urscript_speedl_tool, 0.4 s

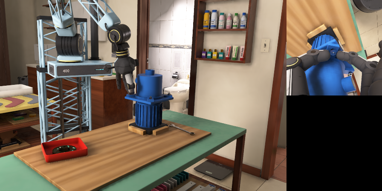R -60 246 1243, 17 97 15, -27 -10 96, 13, tips 0 -21 158, 30 111 167, 0 15 160, -30 111 168. Base. Camera 1240, 0 21 98, 100 -2 0

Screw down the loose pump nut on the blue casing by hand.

speedl(in_tool([-0.020, -0.002, -0.003, 0.10, -0.19, -0.04]), a=5)
rq_move(232)
set_thumb([0.000, 0.003, 0.000])
set_index([0.000, 0.023, -0.017])
set_middle([0.000, 0.000, 0.000])
set_ring([0.000, 0.023, -0.017])
set_base([0.000, 0.000, 0.000])
